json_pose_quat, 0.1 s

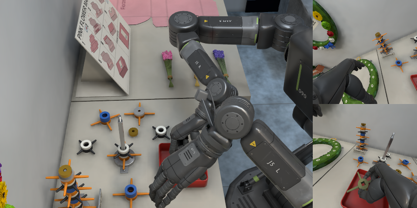R 503 -15 70, 18 46 -87, 94 -35 0, 18, tips 15 24 124, 15 70 125, 6 44 63, -10 42 56, -22 42 51. L 599 147 238, 0 0 -100, -100 0 0, 96, tips 15 12 123, 21 -106 124, 4 -106 125, -13 -107 122, -28 -104 102. Camera 811 560 973, -25 -65 -72, -93 37 -1
{"right": {"position": [0.503, -0.015, 0.070], "rotation": [0.144, -0.795, -0.550, -0.212], "gripper": 0.018, "thumb": [0.015, 0.024, 0.124], "index": [0.015, 0.070, 0.125], "middle": [0.006, 0.044, 0.063], "ring": [-0.010, 0.042, 0.056], "little": [-0.022, 0.042, 0.051]}, "left": {"position": [0.599, 0.147, 0.238], "rotation": [0.001, 0.708, -0.707, -0.001], "gripper": 0.096, "thumb": [0.015, 0.012, 0.123], "index": [0.021, -0.106, 0.124], "middle": [0.004, -0.106, 0.125], "ring": [-0.013, -0.107, 0.122], "little": [-0.028, -0.104, 0.102]}}

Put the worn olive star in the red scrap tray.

{"right": {"position": [0.502, -0.015, 0.064], "rotation": [0.145, -0.794, -0.552, -0.211], "gripper": 0.003, "thumb": [0.016, 0.035, 0.122], "index": [0.017, 0.059, 0.123], "ring": [-0.011, 0.042, 0.056], "little": [-0.021, 0.041, 0.051]}, "left": {"position": [0.599, 0.147, 0.239]}}
